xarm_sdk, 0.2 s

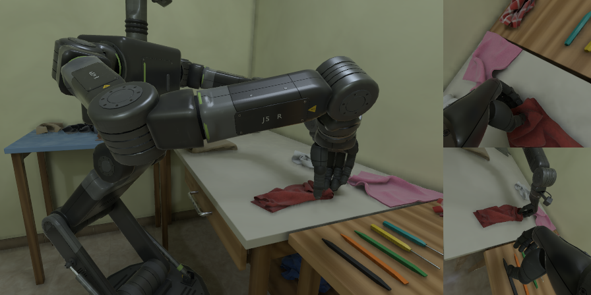R 573 -160 938, 0 0 -100, 8 100 0, 37, tips 15 21 124, 21 73 125, 4 73 125, -12 73 122, -28 75 109. L 605 136 823, -25 -12 -96, -87 -41 27, 18, tips 15 -29 125, 21 -61 126, 4 -63 126, -13 -65 121, -28 -64 109. Base. Camera 553 -667 1139, -34 90 -26, 93 36 4
right.set_servo_cartesian([573.4, -160.0, 937.8, 180.0, 0.1, 175.5])
right.set_gripper_position(328)
right.move_thumb(15.3, 20.8, 124.1)
right.move_index(21.0, 72.9, 124.9)
right.move_middle(4.0, 72.6, 124.8)
right.move_ring(-12.3, 72.8, 121.6)
right.move_little(-27.5, 75.1, 109.0)
left.set_servo_cartesian([605.5, 135.6, 822.7, 164.1, -0.1, -65.0])
left.set_gripper_position(157)
left.move_thumb(14.8, -29.2, 124.7)
left.move_index(21.1, -60.9, 125.7)
left.move_middle(4.4, -62.9, 125.7)
left.move_ring(-12.6, -65.2, 121.3)
left.move_little(-27.9, -63.9, 109.2)
base.move(0.0, 0.0, 0.0)

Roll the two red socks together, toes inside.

right.set_servo_cartesian([573.4, -159.9, 937.8, 180.0, 0.1, 175.5])
right.set_gripper_position(329)
right.move_thumb(15.3, 20.9, 124.1)
right.move_index(21.0, 73.0, 124.9)
right.move_middle(4.4, 71.8, 124.6)
right.move_ring(-12.0, 72.3, 121.2)
right.move_little(-27.3, 75.5, 109.4)
left.set_servo_cartesian([602.9, 134.5, 821.5, 164.1, -0.1, -64.9])
left.set_gripper_position(62)
left.move_thumb(14.8, -35.1, 124.8)
left.move_index(21.1, -54.9, 125.7)
left.move_middle(4.4, -56.9, 125.7)
left.move_ring(-12.6, -61.2, 121.3)
left.move_little(-27.9, -58.9, 109.2)
